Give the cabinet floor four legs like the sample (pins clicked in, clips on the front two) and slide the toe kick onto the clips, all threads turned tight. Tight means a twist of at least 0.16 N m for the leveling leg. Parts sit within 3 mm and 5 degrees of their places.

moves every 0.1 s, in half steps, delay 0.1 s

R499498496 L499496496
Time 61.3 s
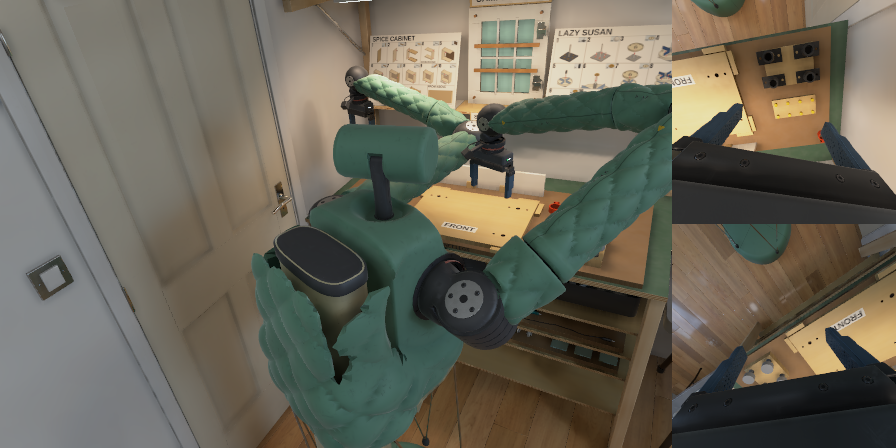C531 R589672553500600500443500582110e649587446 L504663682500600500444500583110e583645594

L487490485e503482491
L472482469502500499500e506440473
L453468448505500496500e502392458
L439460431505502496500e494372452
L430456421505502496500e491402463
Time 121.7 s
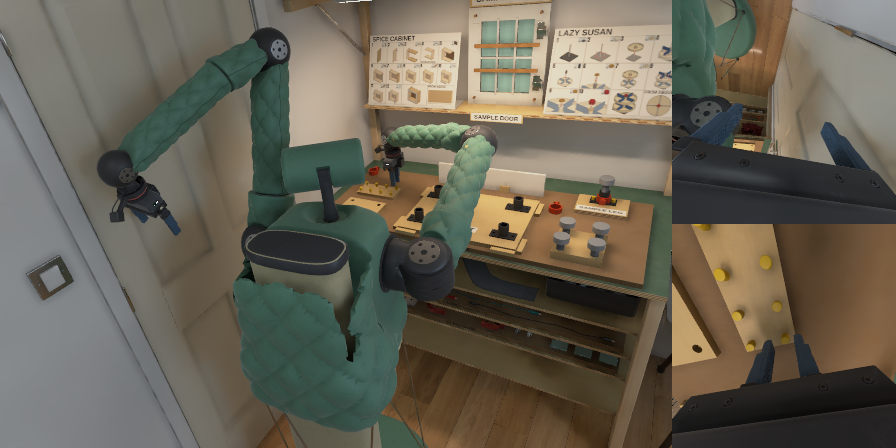C531 R534733706500600500555500584028e593652597 L358645516504594534414485550110e443555574

R506496494
hold
hold
hold
hold
R501512498
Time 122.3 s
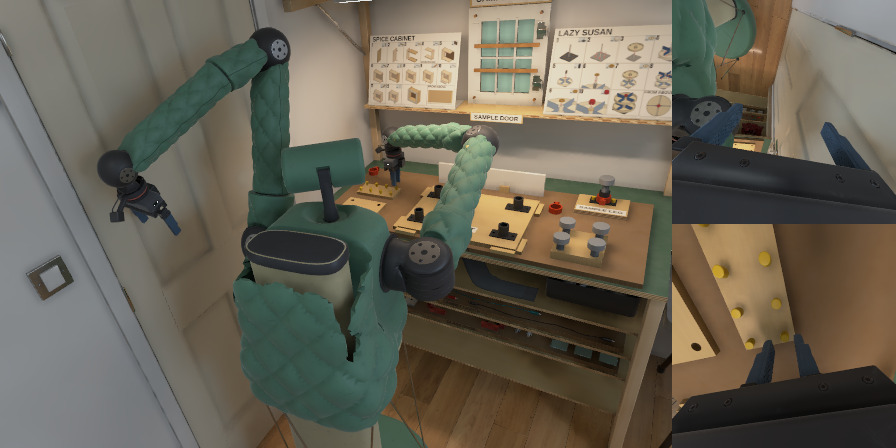C531 R534733706500600500555500584028e593652597 L358645516504594534414485550110e443555574

R502524499
R502526499
R502516499
R501506498
hold
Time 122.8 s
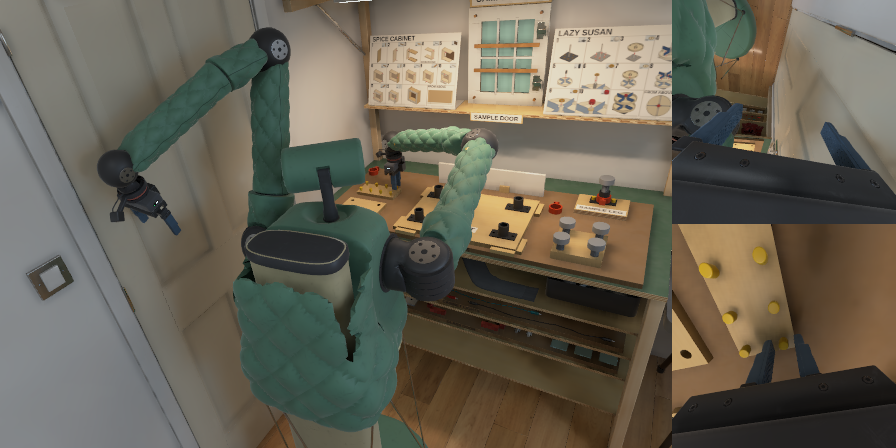C531 R534739706500600500555500584028e593655597 L358645516504594534414485550110e443555574

hold
R501496498500500500472
hold
hold
hold
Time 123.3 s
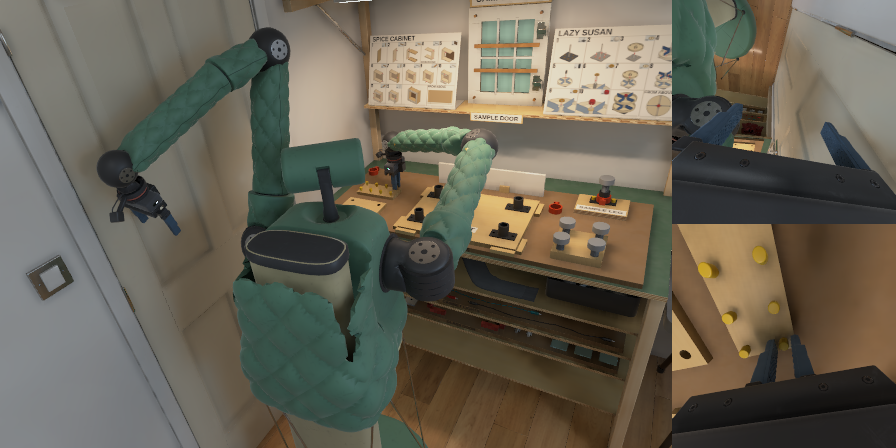C531 R534739706500600500555500584013e593655598 L358645516504594534414485550110e443555574

hold
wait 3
R501478498
R501456496
R503428495
R509414489e501466489
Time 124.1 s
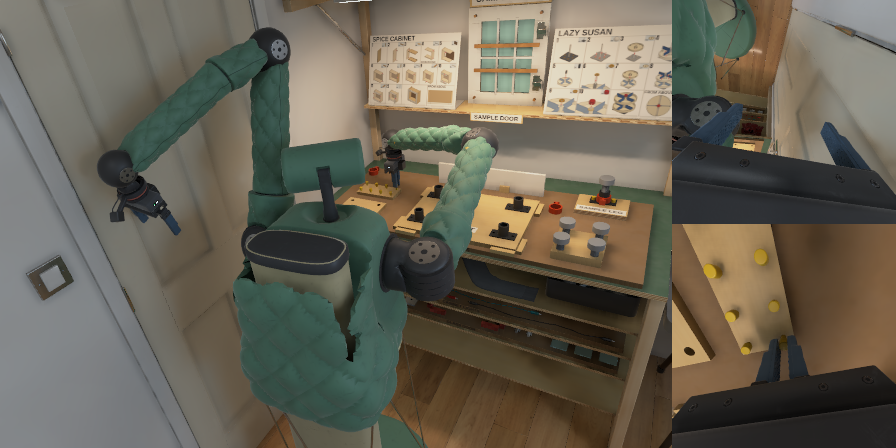C531 R535735706500600500555500584012e594653597 L358645516504594534414485550110e443555574

R536416474e523462474
R562434456e548470460
R585464443e568482448
R591486436e573492444
R593496436e574500442
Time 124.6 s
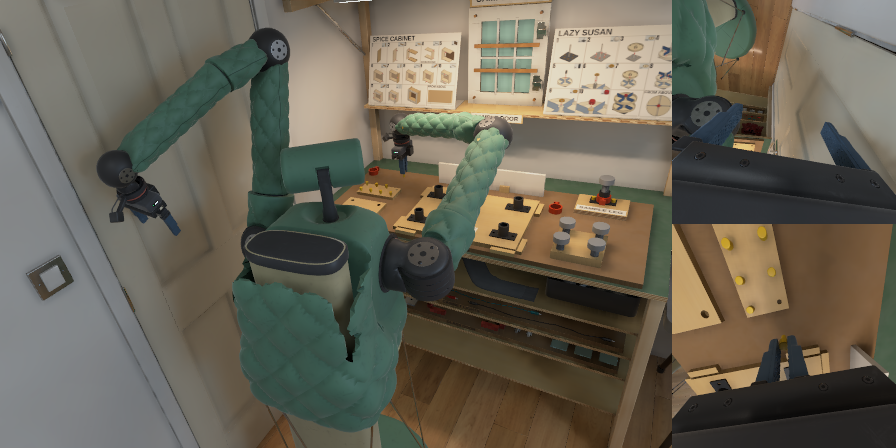C531 R545718699500600501555499584012e603643587 L358645515504594534414485550110e444555574

R591496436e572502440
R589498437e567504440
R593498434e566504436
R591498435e562506435
R593496436e561510433
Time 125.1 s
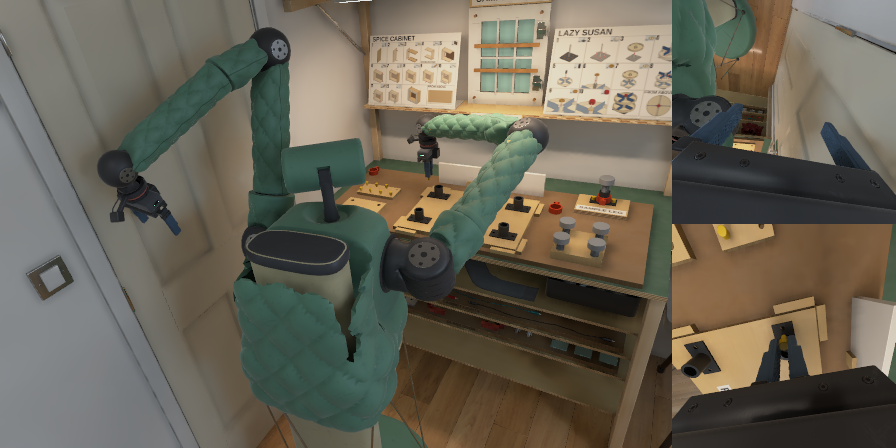C531 R569718683500600500555500584012e623641570 L358645515504594534414485550110e443555574

R591496436e555510435
R591498436e552508432
R589498437e550510430
R591496436e548512431
R591496436e545514430
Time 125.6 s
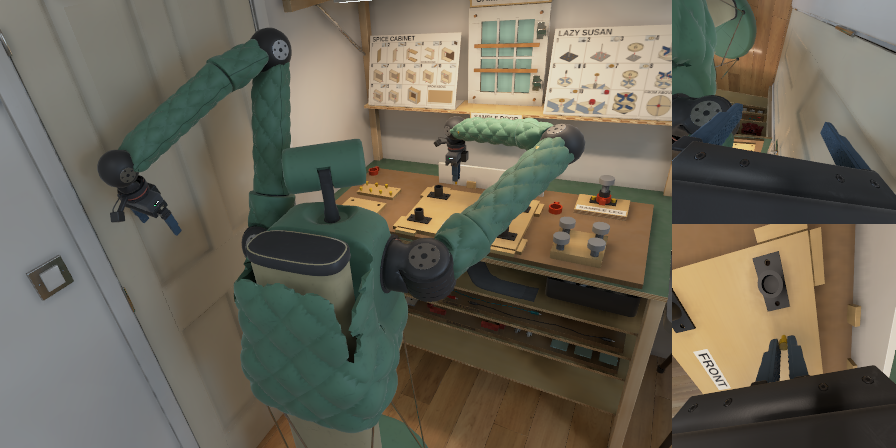C531 R596718665500600500555500584012e641642545 L358645515504594534414485550110e443555574

R591498436e542516431
R588498440e538518432
R589496437e535516431
R589496437e531516432
R589496437e529516430
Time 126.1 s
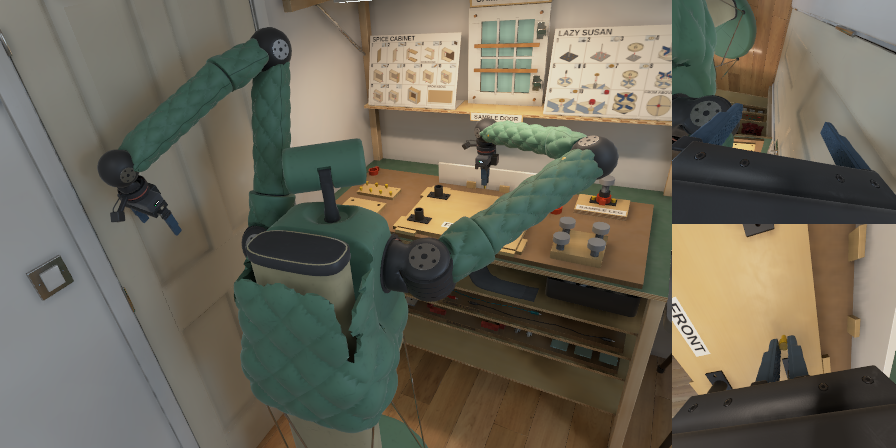C531 R620718648500600500555500584012e651645525 L358645515504594534414485550110e443555574

R588498438e526518434
R589498437e524518434
R582506441500500500500e520522444
R576516447e518524449
R553534463
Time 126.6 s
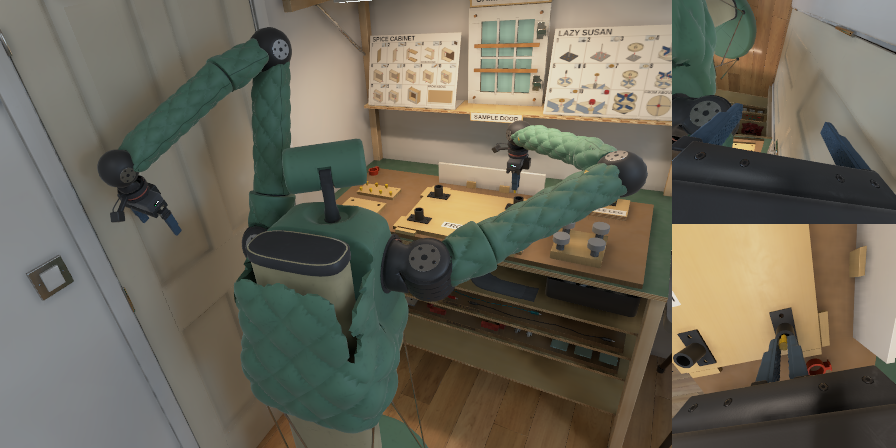C531 R643720633500600500555500584012e657650506 L358645515504594534414485550110e443555574

R529544479
R510538491
R501524498
R496510499
hold
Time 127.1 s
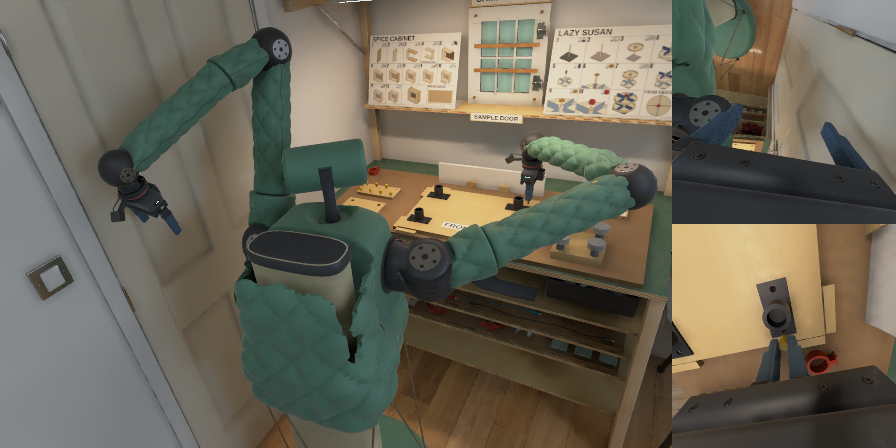C531 R649729629500600500555500584012e659654504 L358645516504594534414485550110e443555574

hold
R498496499
hold
hold
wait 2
R494496502
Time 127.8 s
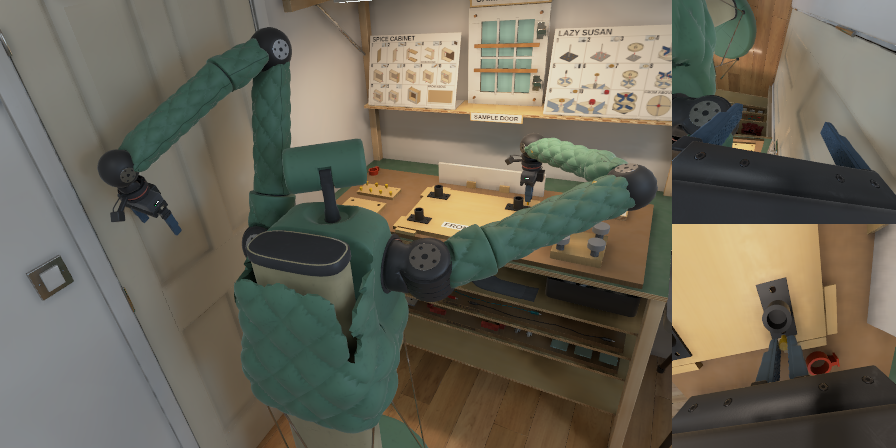C531 R649729629500600500555500584012e659654504 L358645515504594534414485550110e443555574

hold
hold
hold
R497508497
R497520497
R498524499
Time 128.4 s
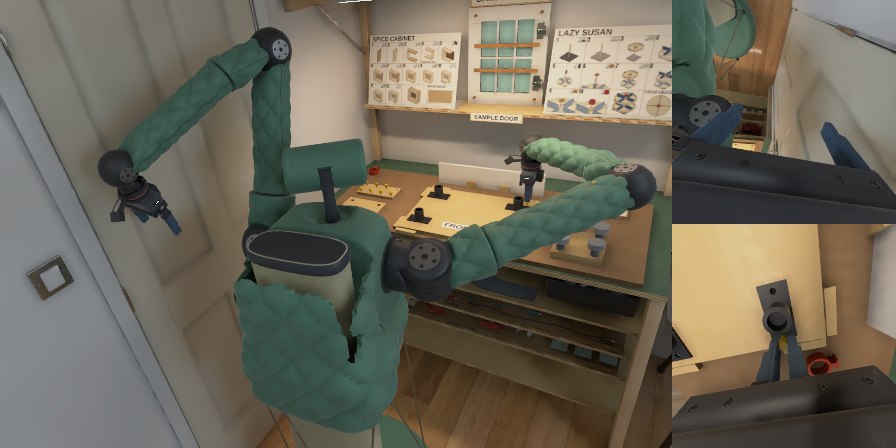C531 R649730629500600500555500584012e659654504 L358645515504594534414485550110e443555574

R498518501
R498514499
R497512497
Re499502509
hold
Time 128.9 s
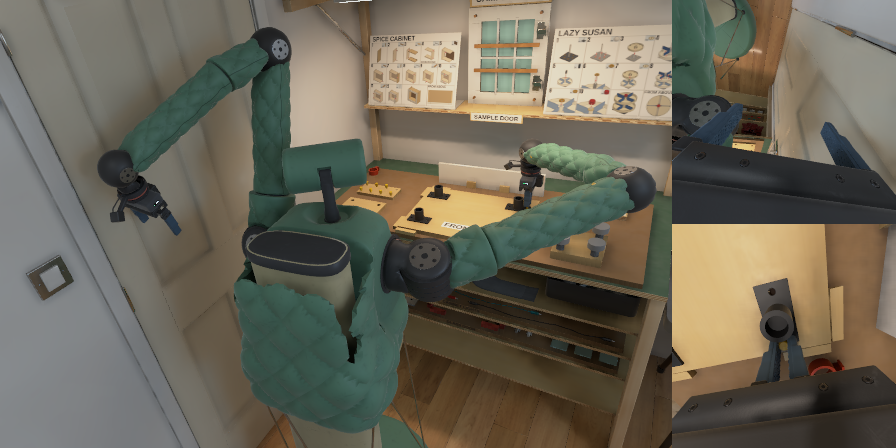C531 R649735629500600500555500584012e659656505 L358645515504594534414485550110e443555574

R498502499
hold
hold
R498510499
R498516499
R498520499
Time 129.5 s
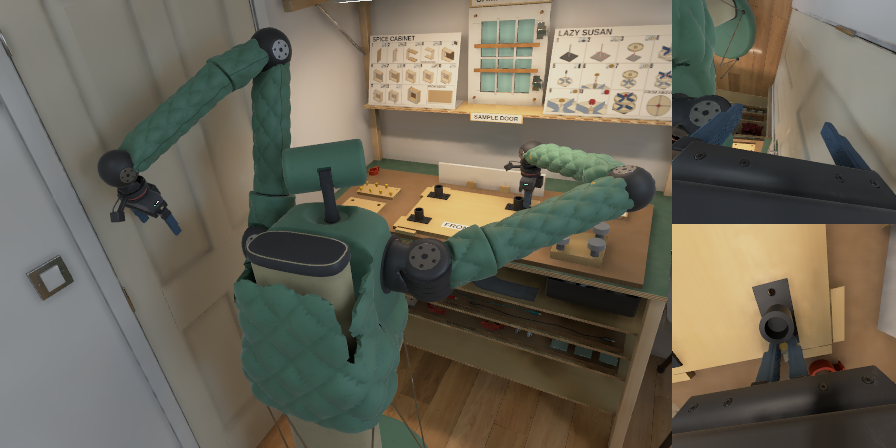C531 R649736629500600500555500584012e659656505 L358645515504594534414485550110e443555574

R498522499
R498528499
R498532499
hold
hold
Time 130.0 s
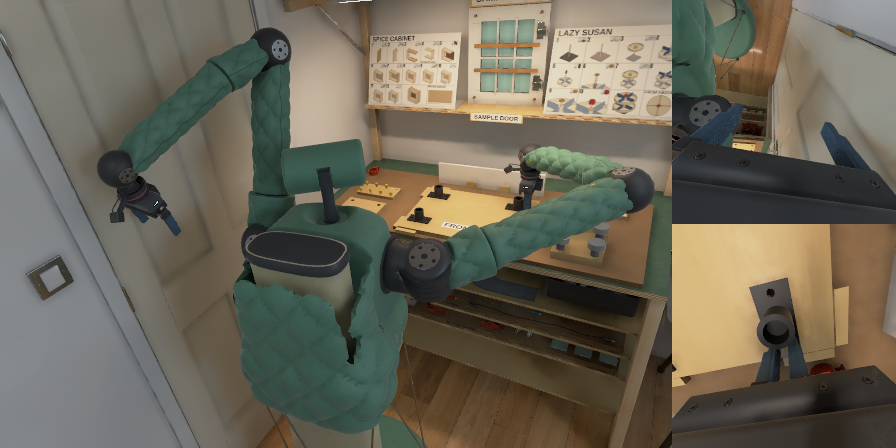C531 R649738629500600501555499584012e659657506 L358645515504594534414485550110e444555575

R498510499
R498500499
R498494499
R498490499
hold
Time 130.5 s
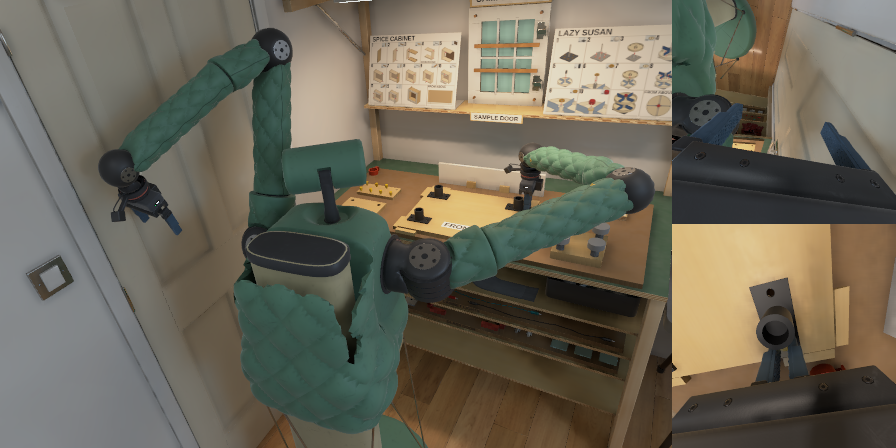C531 R649738629500600500555500584012e659657506 L359645516504594534414485550110e444556575

hold
hold
hold
hold
R498496499
hold
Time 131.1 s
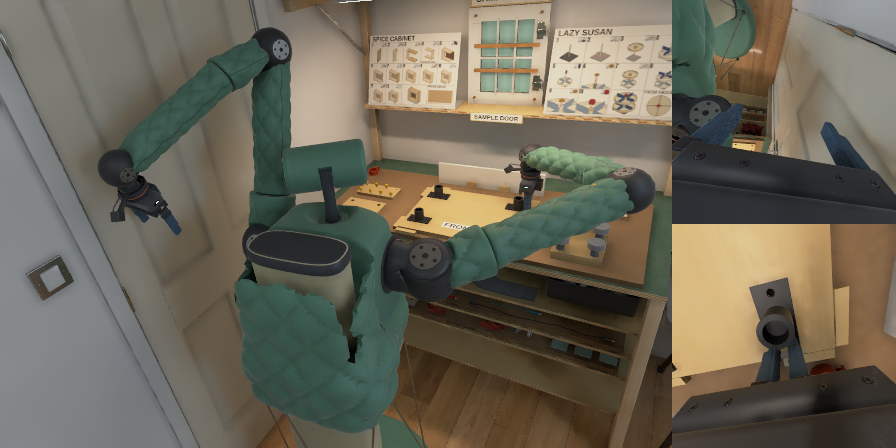C531 R649738629500600500555500584012e659657505 L358645515504594534414485550110e443555574

hold
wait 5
R498496499500500500515
hold
hold
hold
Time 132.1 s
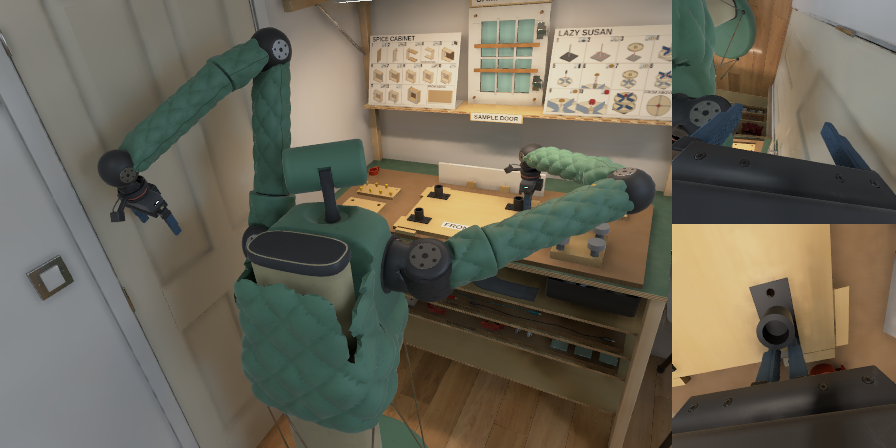C531 R649738629500600500555500584027e659657505 L358645515504594534414485550110e443555574

R498490499
R496464499
R489436504
R464424517
R437432532e484468545
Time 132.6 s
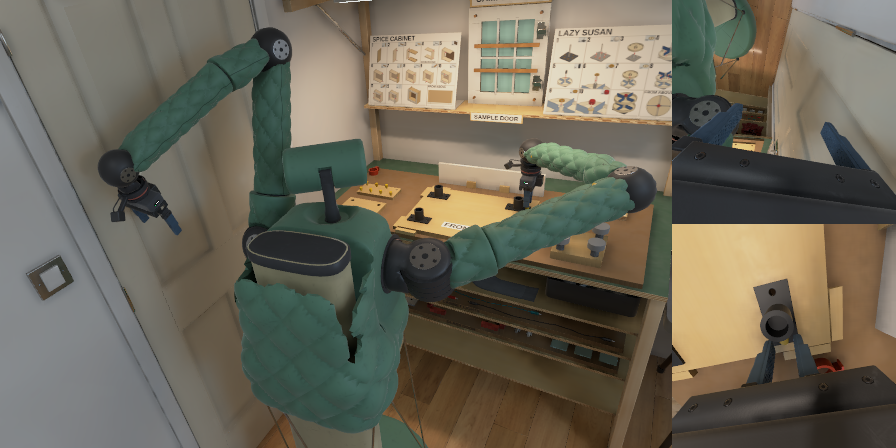C531 R648732629500600500555500583027e659655505 L359645515504594534414485550110e443555574

R413456545e479470563
R405484550e478480572
R401498551e475488577
R399496552e472488580
R396496551e470490580
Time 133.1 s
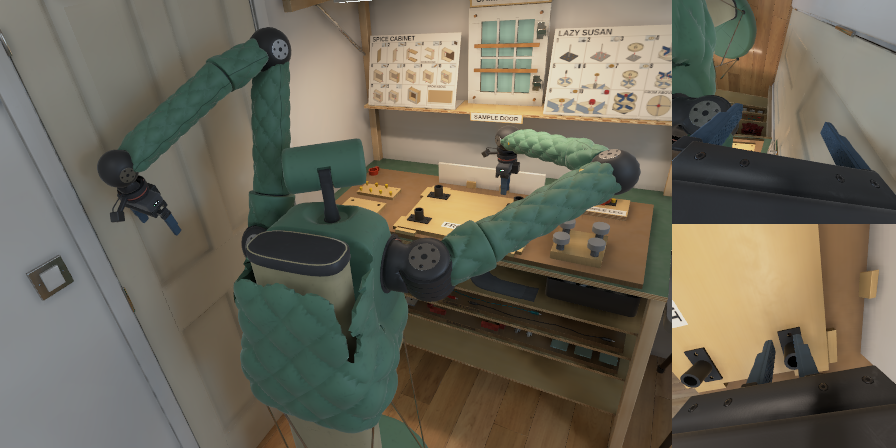C531 R625723642500600500555500583027e653647522 L358645516504594534414485550110e443555574

R398496550e467492583
R397496552e463492584
R397496552e459494586
R399496552e457496584
R399498552e453496586
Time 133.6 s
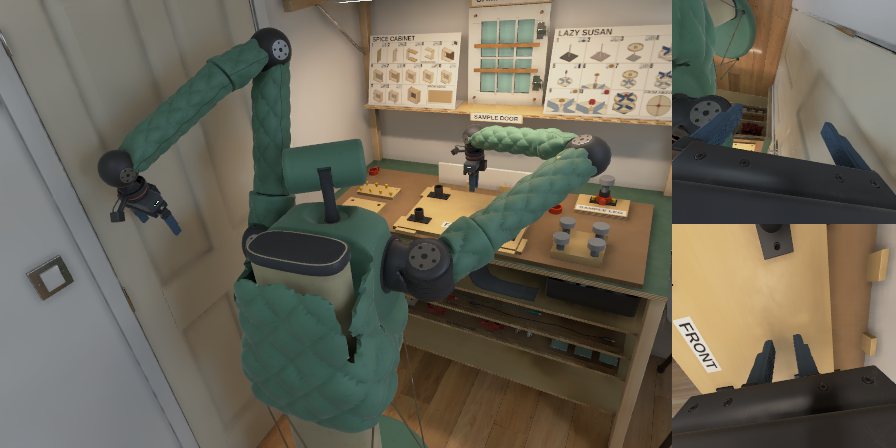C531 R602723654500600500555500584027e646645538 L358645515504594534414485550110e443555574

R401496551e450498584
R399496552e447502585
R397498552e442502585
R401498551e439502581
R401494551e437502580
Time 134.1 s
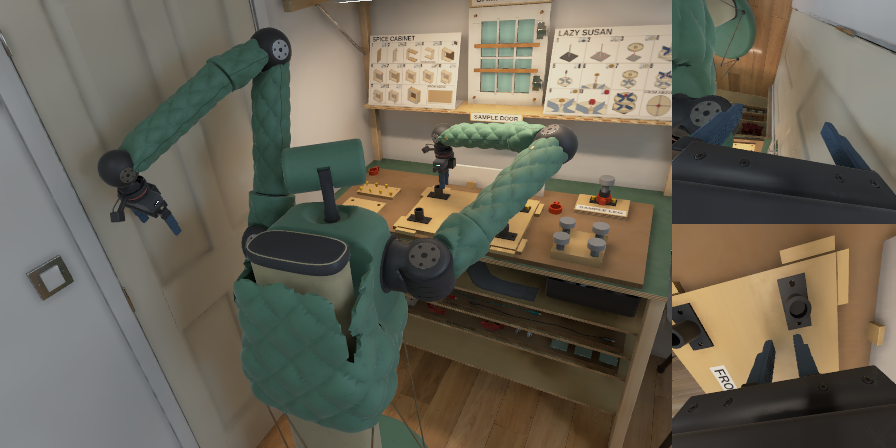C531 R576723668500600500555500583027e633643558 L358645515504594534414485550110e443555574

R401496551e432504579
R400496549
R400498549
R401496551
R403498551
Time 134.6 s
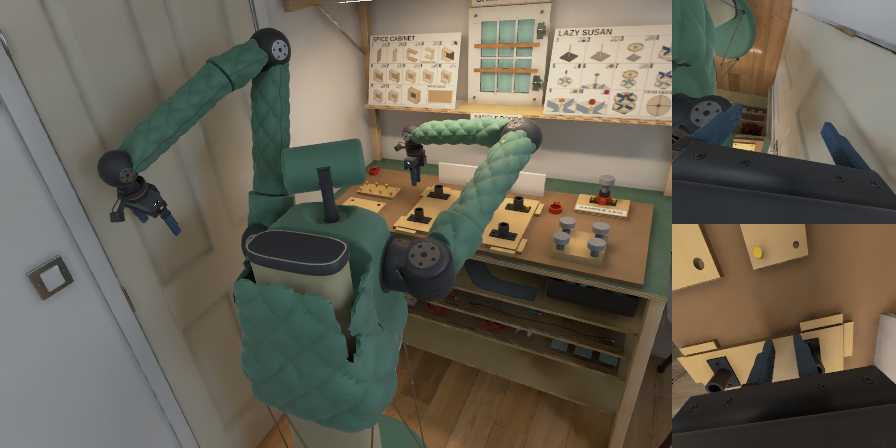C531 R547723683500600500555500583027e612643581 L358645516504594534414485550110e443555574

R410506546e422516566
R418516540
R440532529
R469542516
R489538505
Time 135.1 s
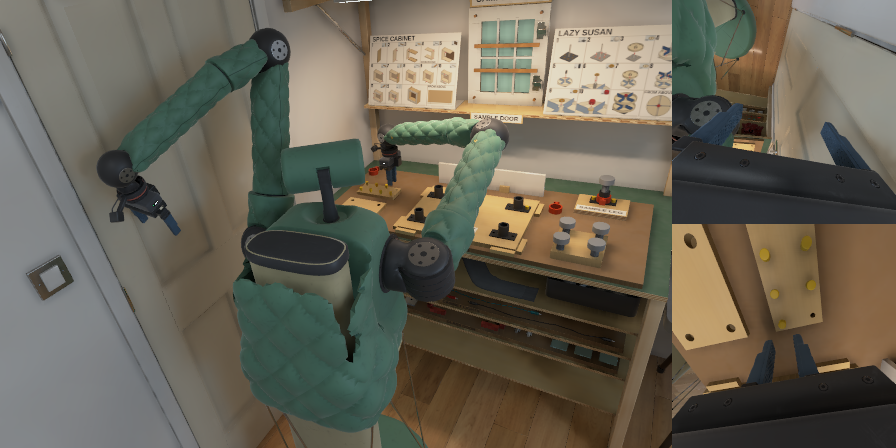C531 R528727694500600500555500584027e598646592 L357646516504594534414486550110e443555574

R496524499
R499510496
hold
R501498498
hold
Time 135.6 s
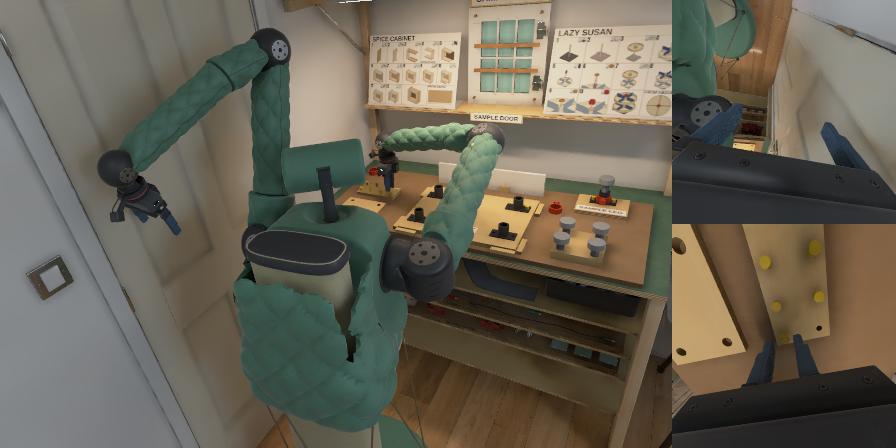C531 R526733695500600500555500584027e597649594 L358645516504594534414485550110e443555574

hold
hold
hold
hold
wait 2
R503496497
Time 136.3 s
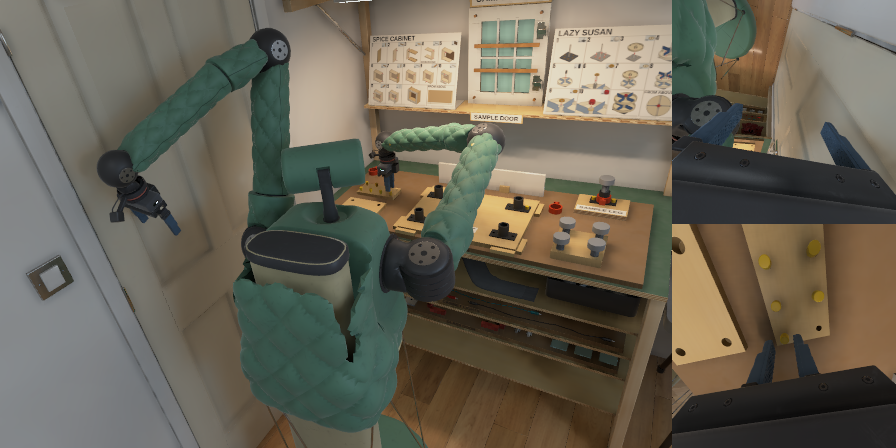C531 R526733695500600500555500584027e597649594 L358645516504594534414485550110e443555574

R505496494
hold
hold
hold
hold
R499510498
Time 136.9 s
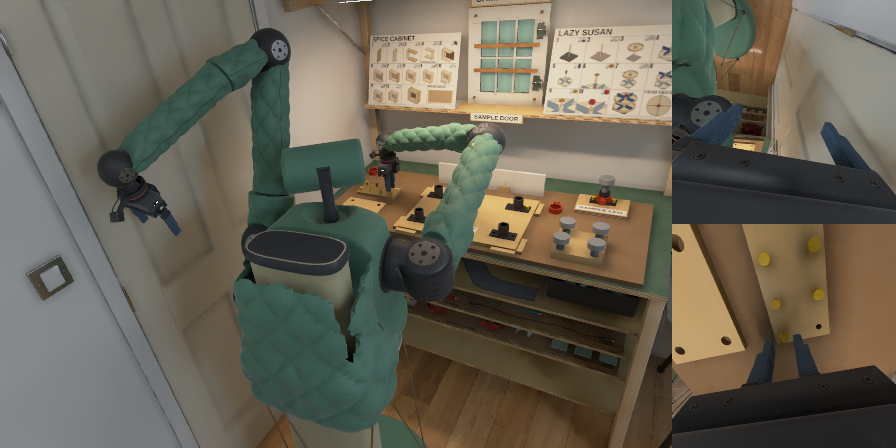C531 R527733695500600500555500584027e598649593 L358645516504594534414485550110e443555574

R501524498
R501526498
R502516499
R499506498
hold
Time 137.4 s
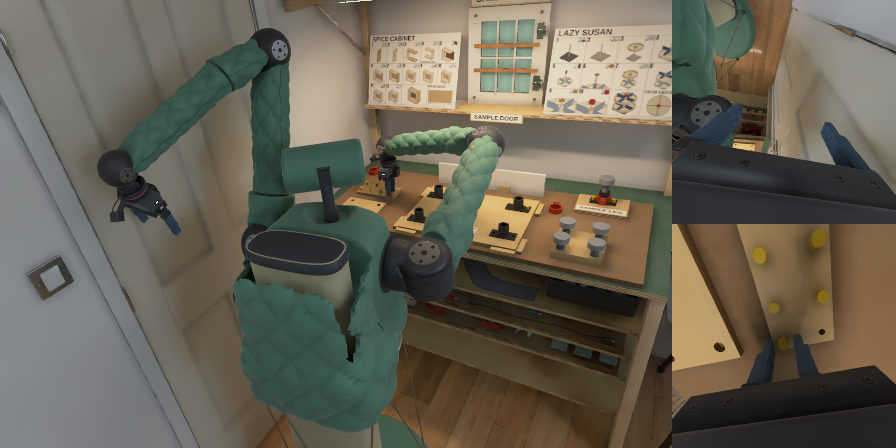C531 R527739695500600500555500584027e598652594 L358645516504594534414485550110e443555574

hold
R501496498500500500473
hold
hold
hold
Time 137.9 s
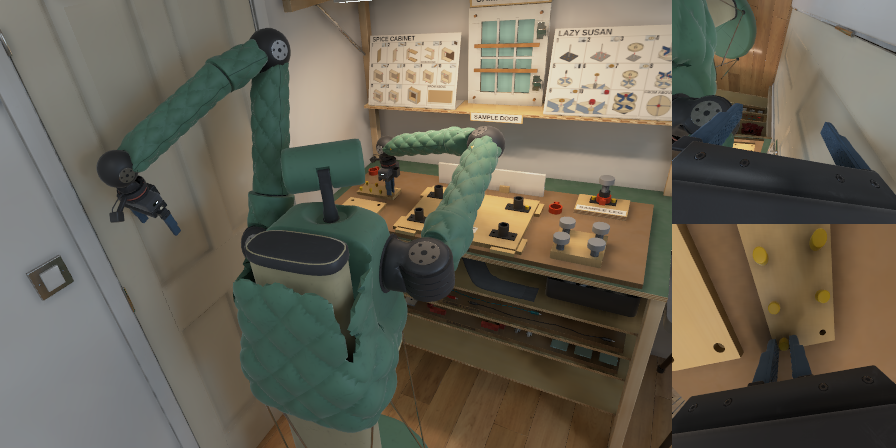C531 R527739695500600500555500584012e597652594 L358645516504594534414485550110e443555574

hold
hold
R501476498
R501452498
R506424494e496466493
R515408487
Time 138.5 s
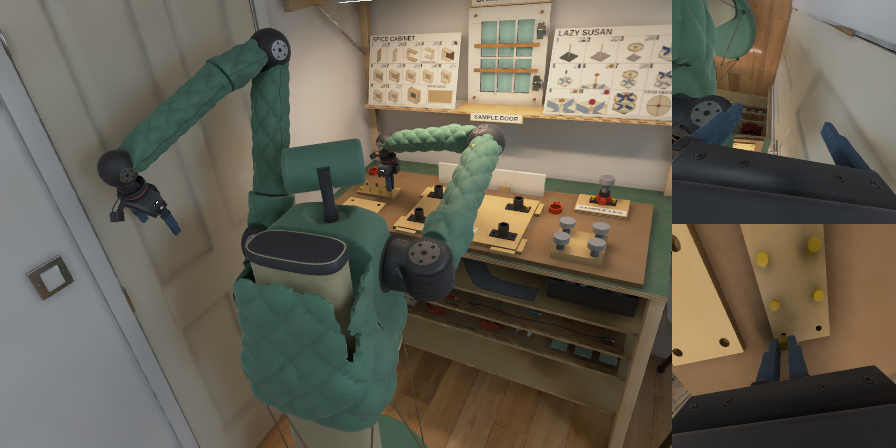C531 R527733695500600500555500584012e598650594 L358645516504594534414485550110e443555574

R544416474
R575442458
R599470449
R604486445e572496442
R603498446e568500442
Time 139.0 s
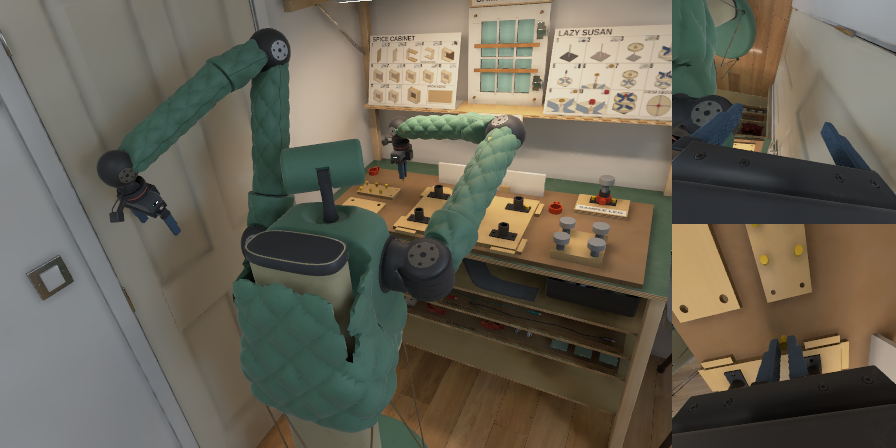C531 R543718686500600501555500584012e609641583 L358645515504594534414485550110e444555574

R602498444
R602498444
R602496444
R604496443e561508431
R602498444e555508433
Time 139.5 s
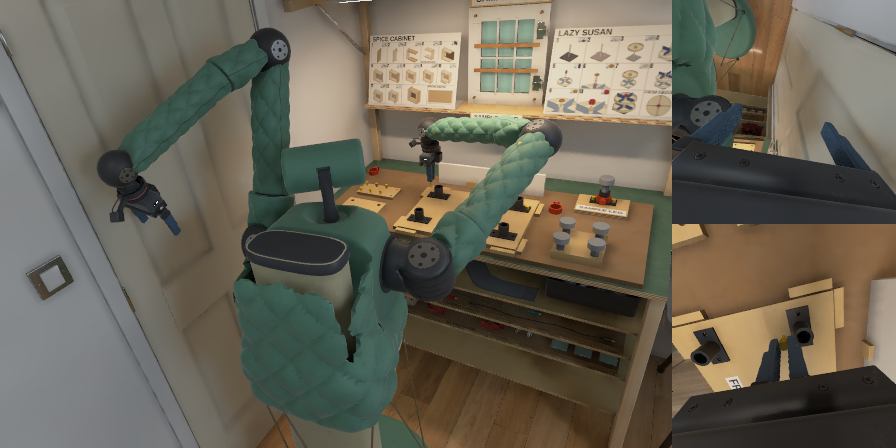C531 R572718671500600500555500584012e631641560 L358645515504594534414485550110e443555574

R602498444e552510432
R604498443e552514430
R603496446e547514429
R601496446e542516433
R602498444e540516431
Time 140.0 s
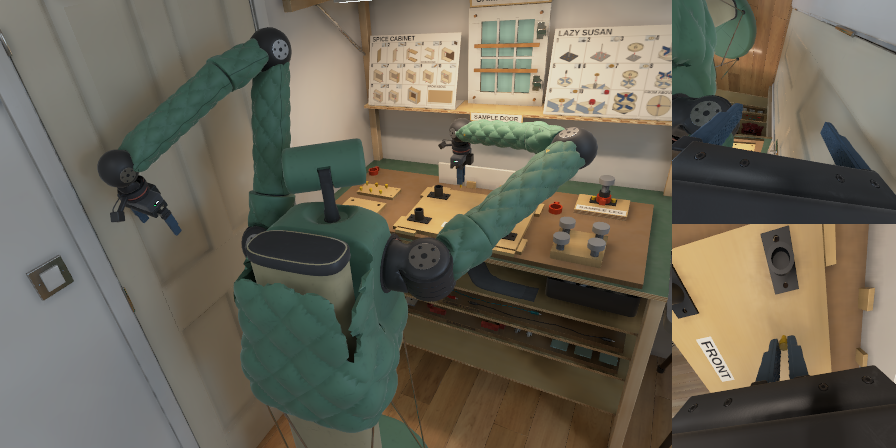C531 R596718658499600500555500584012e642642544 L358645515504594534414485550110e443555574

R602496444
R601496446
R599498447
R595506448e526518442
R588514452
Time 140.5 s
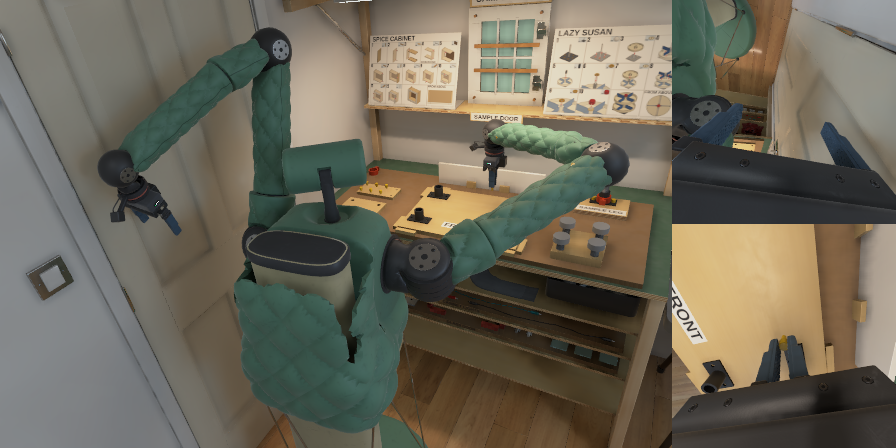C531 R623718644499600500555500584012e652646524 L358645515504594534414485550110e443555574

R561530467
R535544479
R512542492
R503528497
R498510499
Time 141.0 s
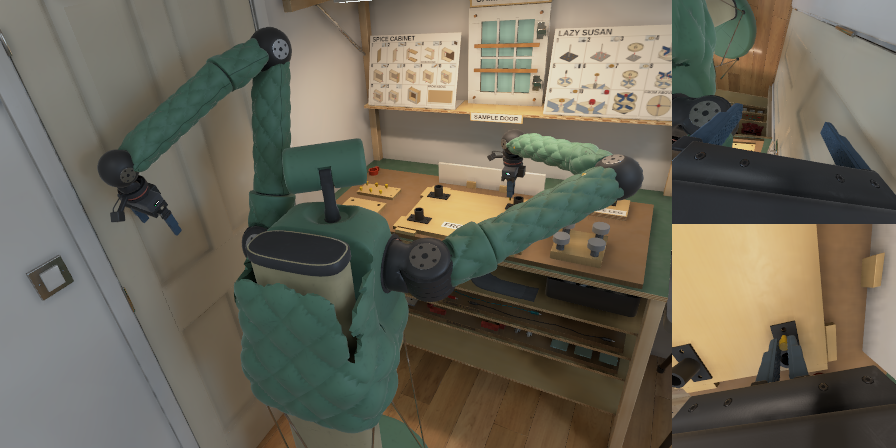C531 R635728638500600500555500584012e656652515 L358645515504594534414485550110e443555574

hold
hold
hold
hold
hold
hold
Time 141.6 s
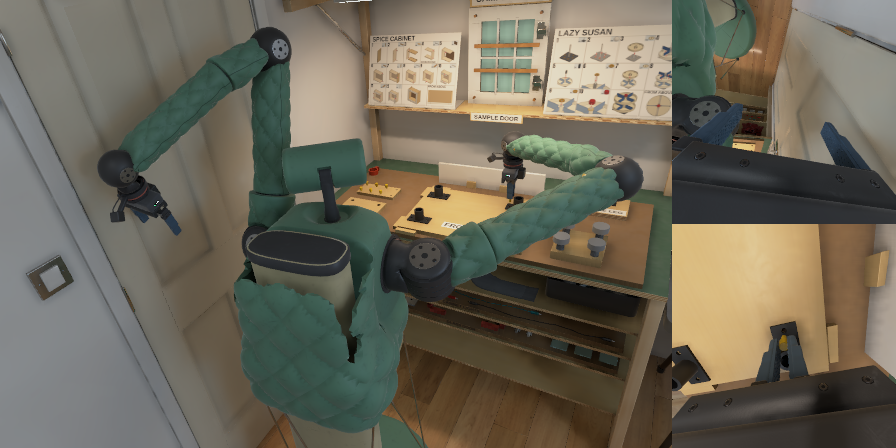C531 R635729637500600500555500584012e656653515 L358645515504594534414485550110e443555574

R496498499
R494496502
R494496502
hold
hold
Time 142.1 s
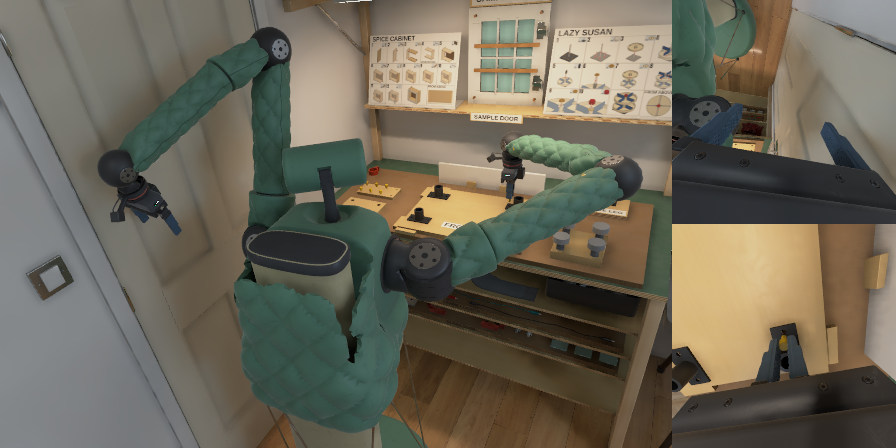C531 R635729638500600500555500584012e656653515 L358645515504594534414485550110e443555574

hold
R498510499
R498520499
R498524499e498508513
R498518499
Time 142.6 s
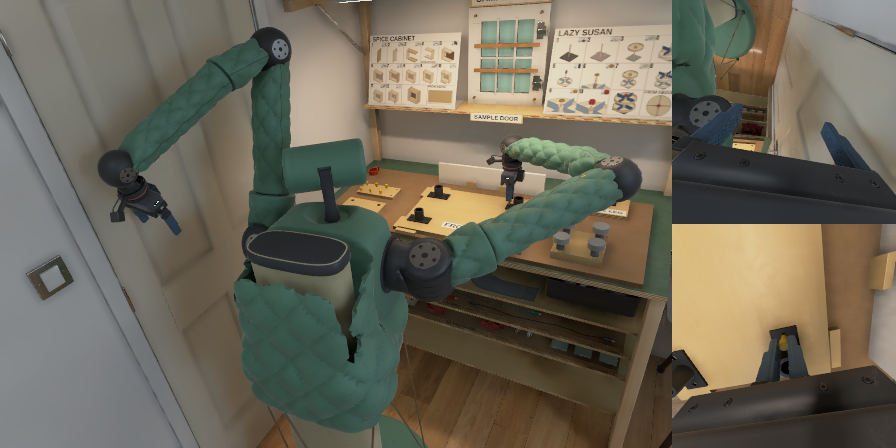C531 R635732638500600500555500584012e656654515 L358645515504594534414485550110e443555574

R498514499
R498512499
hold
hold
hold
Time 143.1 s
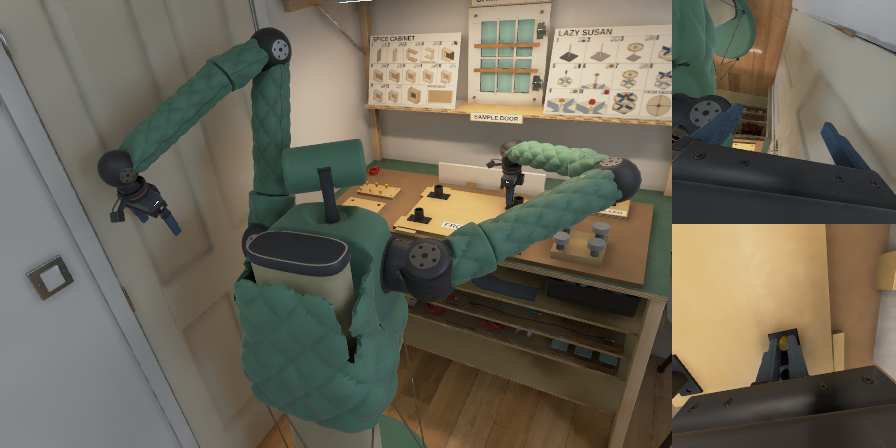C531 R635735638500600500555500584012e656654516 L358645515504594534414485550110e443555574

R498510499
R498518499
R498522499
R498520499
R498528499
R498532499
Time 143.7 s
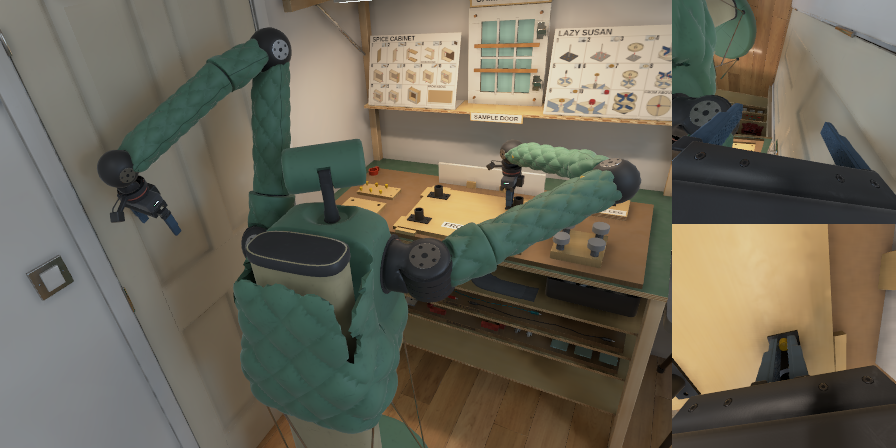C531 R635737638500600500555500583012e657655516 L358645515504594534414485550110e443555574

R498526499
hold
R498512499
R498500499
R498496499
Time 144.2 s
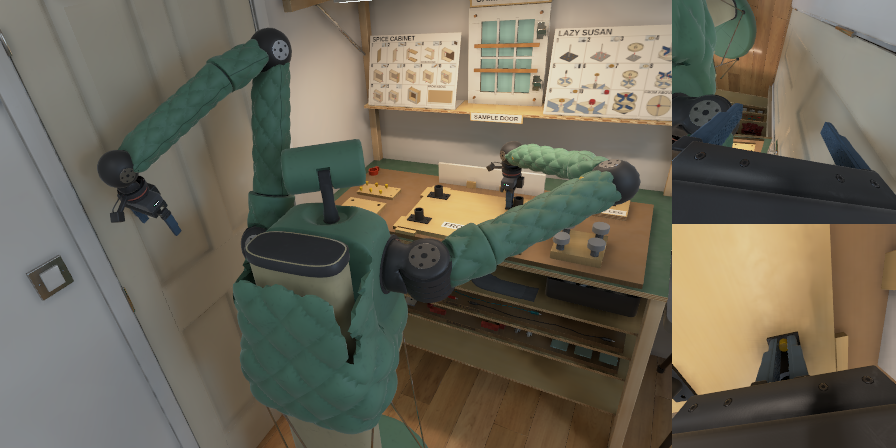C531 R635738638500600500555500584012e657656517 L358645515504594534414485550110e444556575

R498492499
hold
hold
hold
hold
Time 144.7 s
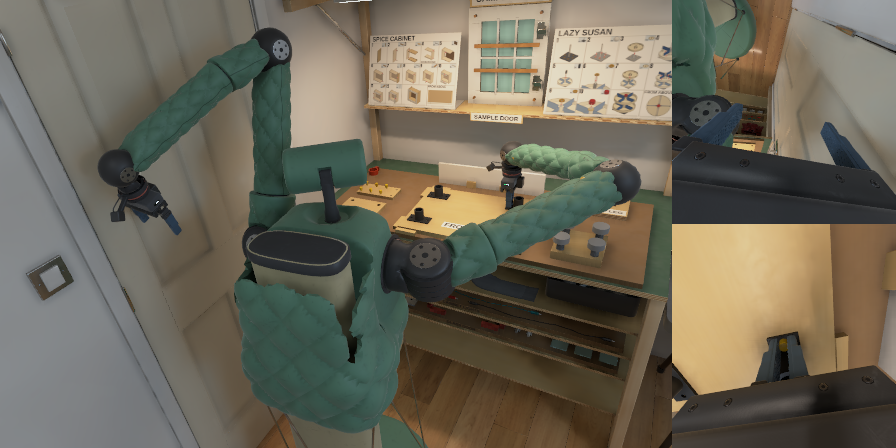C531 R635738638500600500555500584012e657656516 L358645515504594534414485550110e443555574

hold
R498496499
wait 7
R498496499500500500515
hold
hold
hold
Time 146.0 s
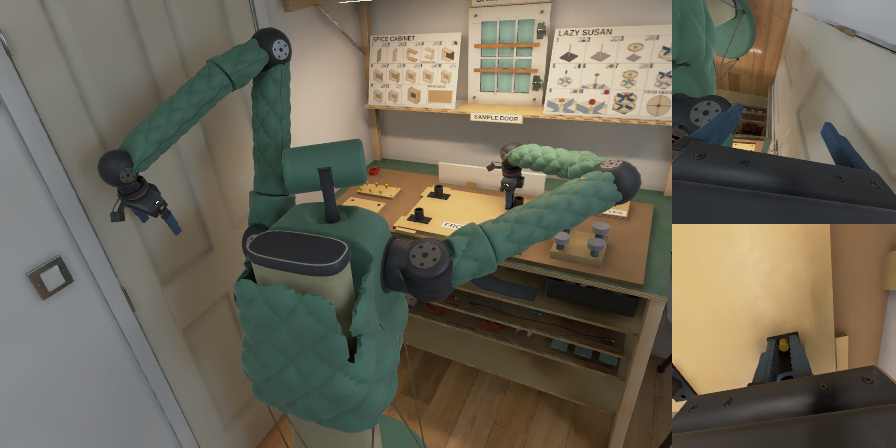C531 R635738638500600500555500584027e657656516 L358645515504594534414485550110e443555574

R498490499
R494462500
R485434505
R460424519
R431434536e478470551
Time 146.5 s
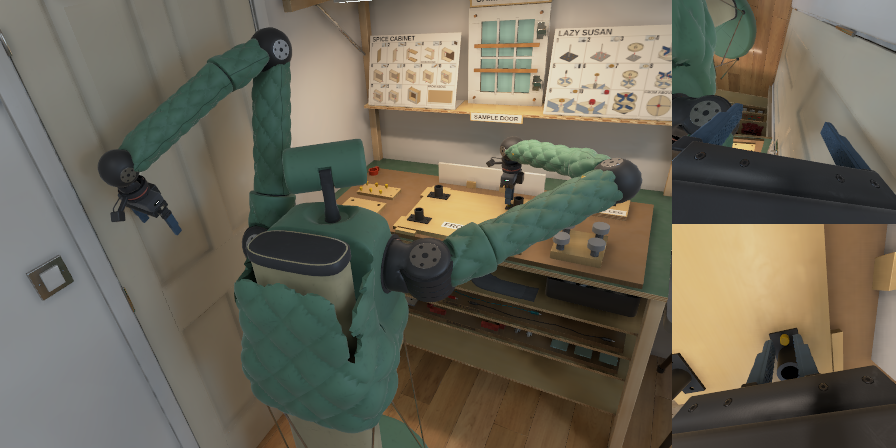C531 R633730639500600500555500583027e656653517 L358645515504594534414485550110e443555574

R408460549e470472572
R397484554e466480581
R395496553e465490584
R393498554e462494587
R395496553e457494586
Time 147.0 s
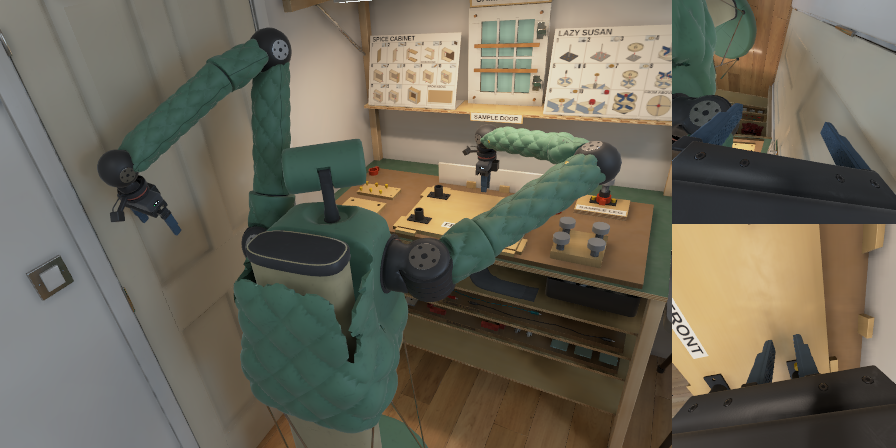C531 R612723650500600500555500584027e649647531 L358645516504594534414485550110e443555574

R395496553e454494587
R395496553e451496586
R393498554e446500590
R393498554e443500587
R394496556
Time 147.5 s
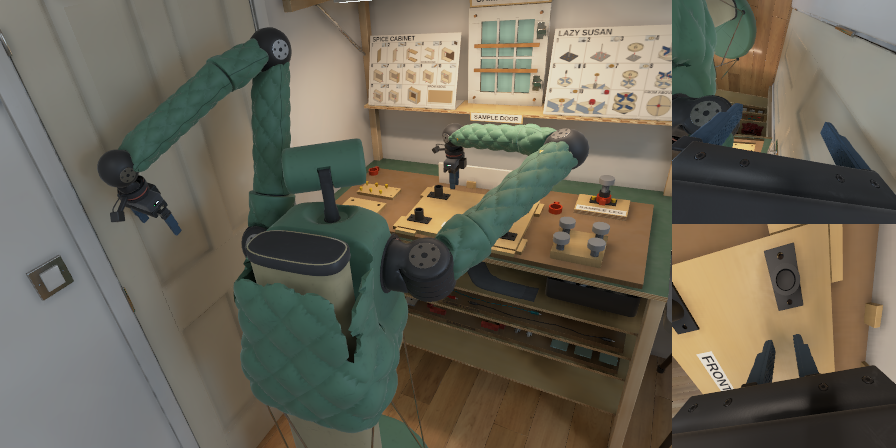C531 R583723666500600500555500583027e635644556 L358645515504594534414485550110e443555574

R395496553
R393498554
R393498554e425504584
R396496555
R395496553
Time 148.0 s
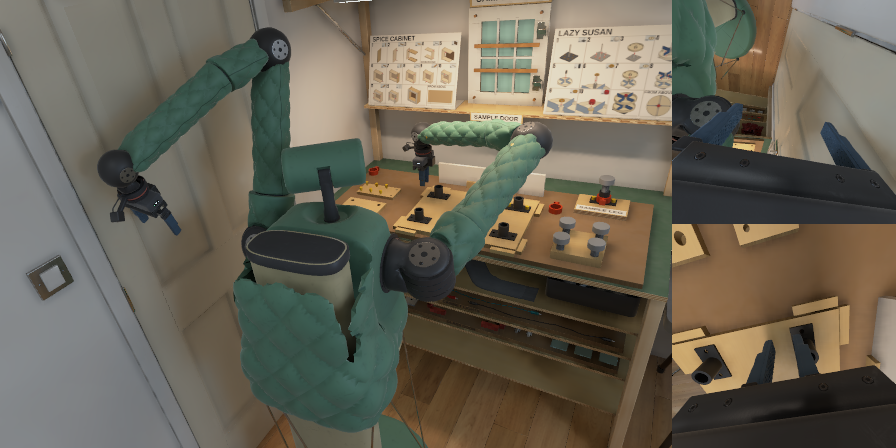C531 R555723681500600500555500584027e617644576 L358645516504594534414485550110e443555574

R397498552
R397498552
R397498552e407514570
R401504551
R412510546
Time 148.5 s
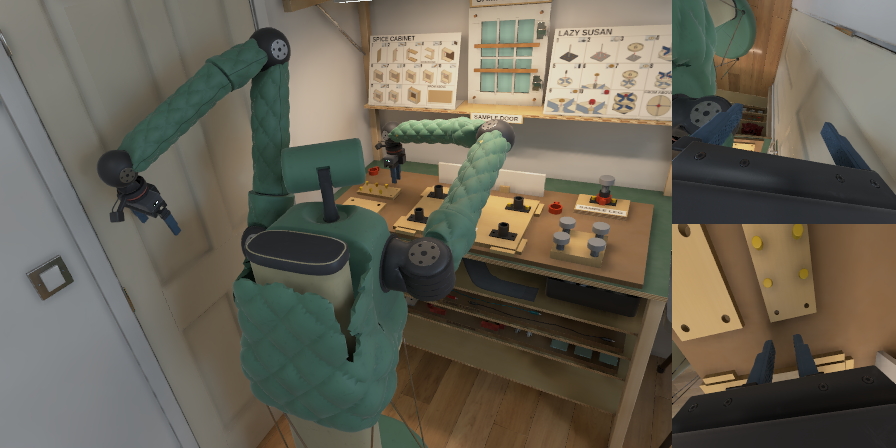C531 R531724694500600500555500584027e600646591 L358645516504594534414485550110e443555574

R433530533
R462544518
R485542507
R498524501
R499512496
